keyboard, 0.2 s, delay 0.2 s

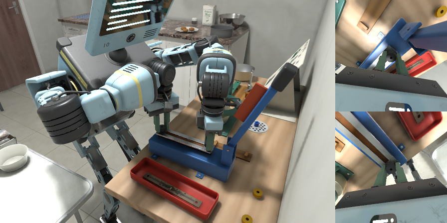R -25 482 668, 0 100 0, -87 0 -49, 25. L 128 483 577, 0 100 0, -2 0 -100, 25. Base. Camera 1434, -1 53 85, 100 1 0

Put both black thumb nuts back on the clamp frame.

R> e24 x3 L> e24 x2
